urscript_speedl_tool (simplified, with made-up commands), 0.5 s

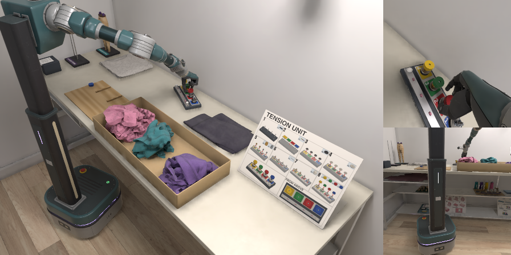R -16 955 1645, 1 100 0, 68 0 74, 22, tips 17 21 125, 15 72 125, 6 44 74, -10 40 66, -21 39 59. Base. Camera 1827, 0 60 80, 100 0 0

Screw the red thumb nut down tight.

speedl(in_tool([-0.029, -0.002, 0.000, 0.00, 0.00, 0.00]), a=5)
rq_move(201)
set_thumb([-0.011, 0.001, 0.000])
set_index([0.000, -0.004, 0.000])
set_middle([0.000, 0.000, 0.000])
set_ring([0.000, 0.000, 0.000])
set_little([0.000, 0.000, 0.000])
set_base([0.000, 0.000, -0.003])
